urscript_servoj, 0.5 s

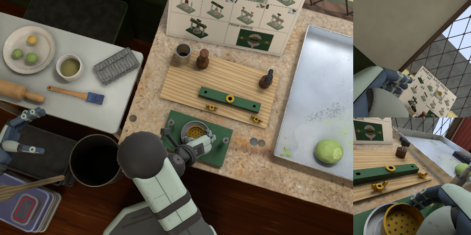R joints 125 -10 10 135 48 15 131, 392 -312 74, 45 -6 -89, -12 -99 0, 52, tips 13 6 104, 20 70 105, 5 71 105, -8 36 47. L joints 128 56 35 121 -28 -4 13, 482 60 349, -13 -99 5, -98 14 12, 81, tips 13 10 103, 18 -89 104, 3 -89 105, -11 -90 102. Torso joints 686. Base. Camera 249 -194 1093, 21 -7 -98, -32 -95 0
servoj([2.1737, -0.1718, 0.1666, 2.3635, 0.8408, 0.2643, 2.2918]) # right
rq_move(91) # right
set_thumb([0.013, 0.006, 0.104]) # right
set_index([0.020, 0.070, 0.105]) # right
set_middle([0.005, 0.071, 0.105]) # right
set_ring([-0.008, 0.036, 0.047]) # right
servoj([2.2267, 0.9695, 0.6077, 2.1128, -0.4882, -0.0714, 0.2312]) # left
rq_move(0) # left
set_thumb([0.013, 0.010, 0.103]) # left
set_index([0.018, -0.089, 0.104]) # left
set_middle([0.003, -0.089, 0.105]) # left
set_ring([-0.011, -0.090, 0.102]) # left
set_torso([0.686])
set_base([0.000, 0.000, 0.0000])

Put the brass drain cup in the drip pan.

servoj([2.1391, -0.1615, 0.1551, 2.3240, 0.8308, 0.2694, 2.2708]) # right
rq_move(137) # right
set_thumb([0.013, 0.024, 0.102]) # right
set_index([0.019, 0.060, 0.104]) # right
set_middle([0.005, 0.062, 0.104]) # right
set_base([0.000, 0.000, -0.0005])
